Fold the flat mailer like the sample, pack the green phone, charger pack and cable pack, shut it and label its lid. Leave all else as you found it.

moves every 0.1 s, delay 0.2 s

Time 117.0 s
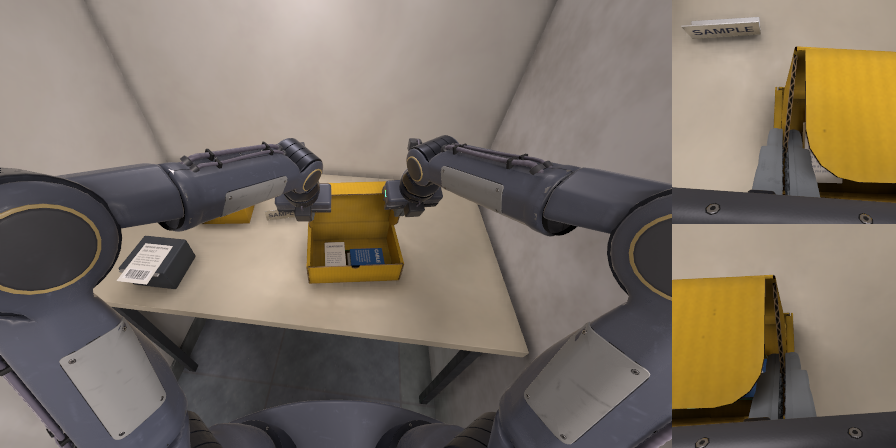C547 R535615369497590544600500507002e563535275 L481615366499590544600500504002e440535279 E500546

R499511488516502501500 L501509488516498501500
R500511489515500501500 L501509488515500501500
R500510491513500501500 L501509490514500501500
R500508494510500500500e482496493 L501507493510500501500
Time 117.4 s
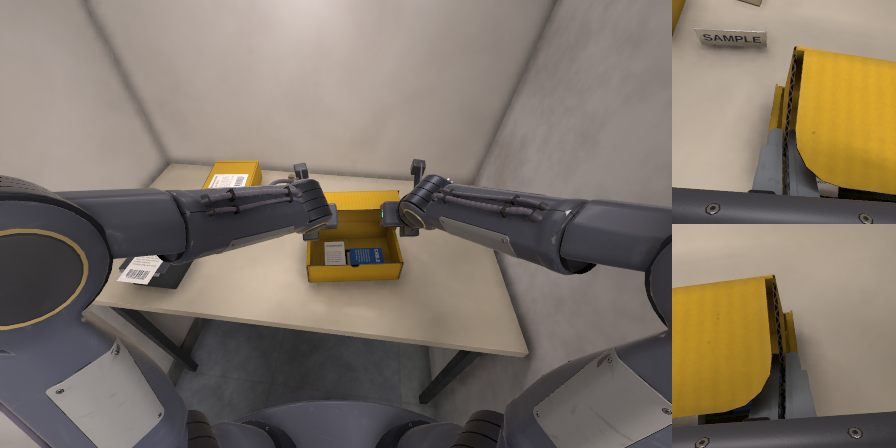C547 R534619365499578563600501500002e562532268 L482619362494578562599498511002e444533274 E500546

R499506495507500500500e479497495 L500504495507500501500
R500506495506501500500e483498497 L500504496506500500500
R500507494505500500500e491499501 L500504496507500500500
R501508494506500500500e503501506 L500505495508500501500
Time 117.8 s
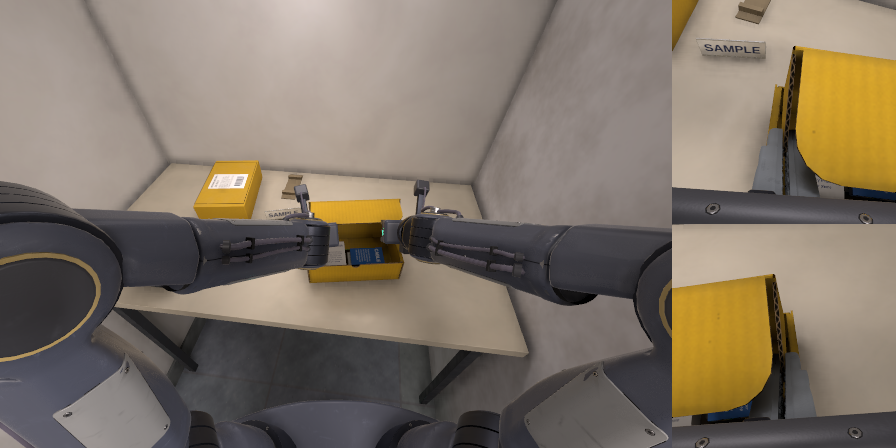C547 R534622363498568573600502501002e557531264 L482622359494568573599498511002e448532270 E500546

R501509495507500500500 L500506495509500501500
R501510495509499500500 L500507495509500501500
R501510495510499500500 L499508495511501502500
R499508496508500500500 L500507496509501501500
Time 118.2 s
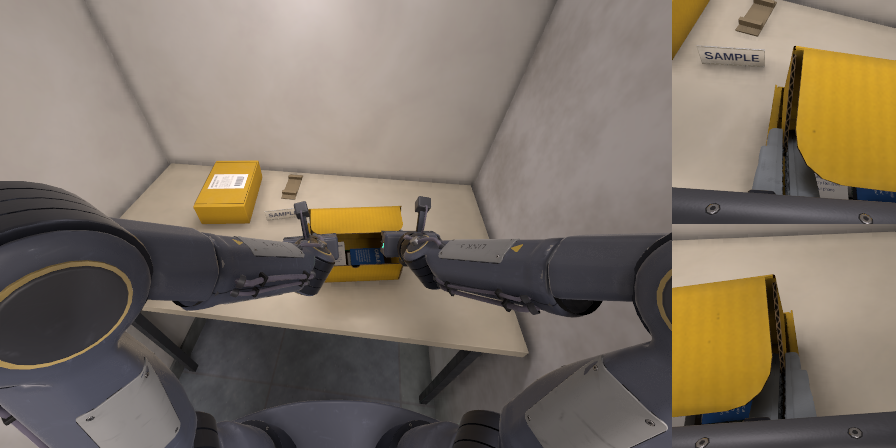C547 R534624361497559581600502502002e558531266 L482625358494559581599497510002e453532269 E500546

R499504498504500500500
L500499498501500500500
hold
hold
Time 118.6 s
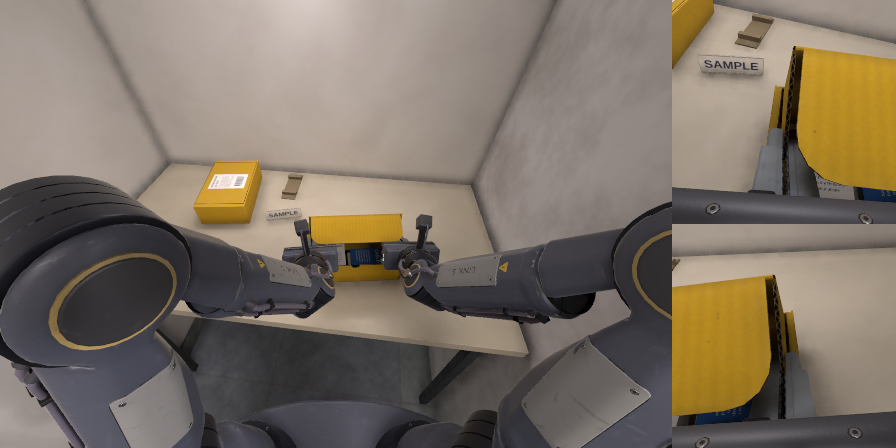C547 R535627359497550587600502503002e559533271 L482628357494550586600498509002e458533272 E500546

R499501499500500500511
hold
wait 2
L500499499
R500498500
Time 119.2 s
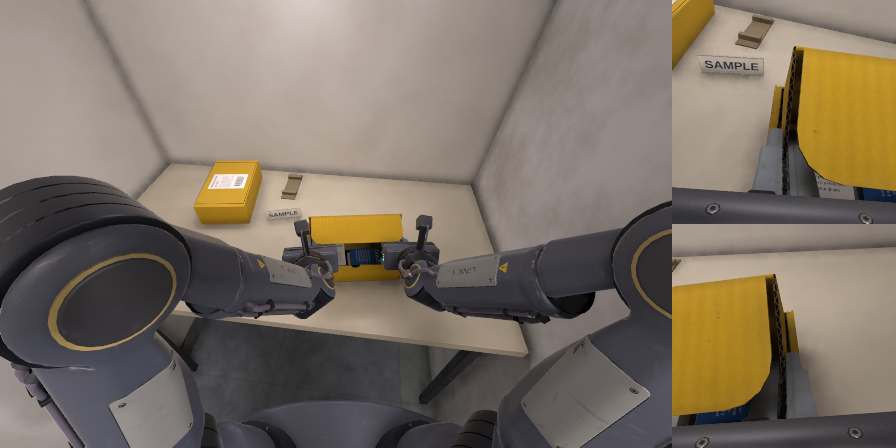C547 R534627359496550586600502503010e559533271 L482627357494550586600498509002e458533272 E500546

R500491491
R501478471
R500474465498497498540
R498483479495492493540
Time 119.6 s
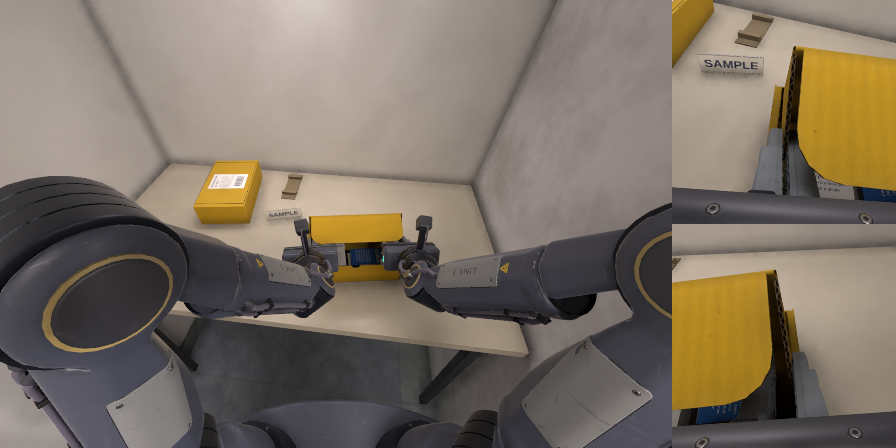C547 R534626358497550587600502503014e560532269 L482627356494550586600498509002e458533272 E500546

R497490495492488489540
R497492501491486489540
R496491501493487490540
R496491501494488491540
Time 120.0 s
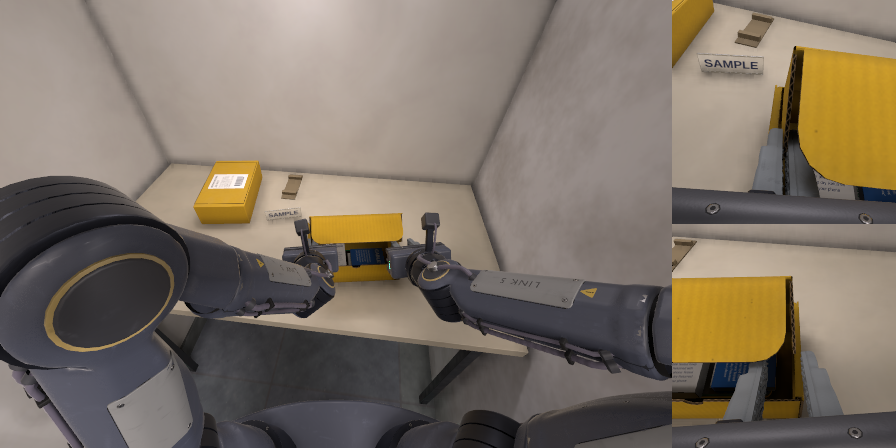C547 R534618349493557582599493514034e573533254 L482627357494550586600498508002e458533272 E500546

R496492502493488491539
R497492502493488490500
R497492501493487490500
R497492501493487490500
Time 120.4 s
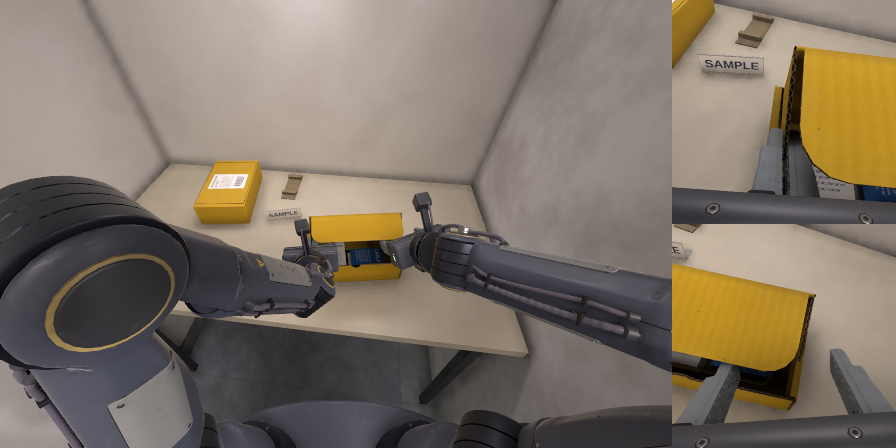C547 R533615350486567573593483533080e576534251 L482627357493550586600498509002e458533272 E500546

R497491502492486489500
R497489502490483486500
R496486502488479484500
R495485503487477483500
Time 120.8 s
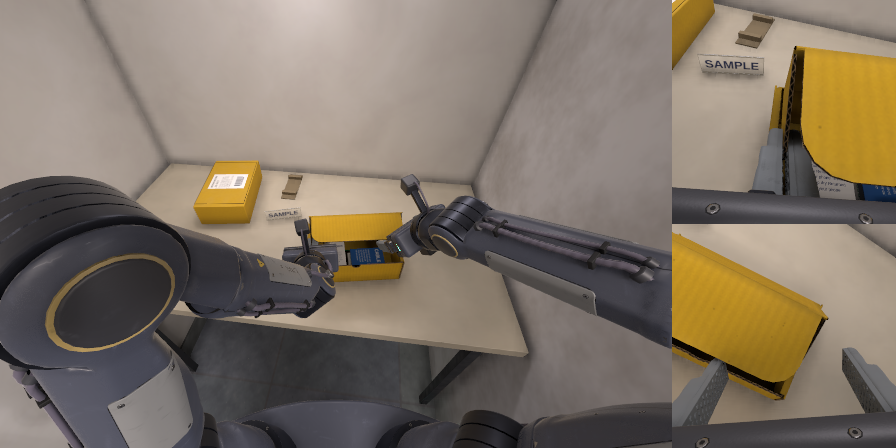C547 R532611351484577562581474553092e574534252 L482627357493550586600498509002e458533272 E500546

R496486503487477483500
R496488503487478483500
R494490504487478483500
R488495506485478487500
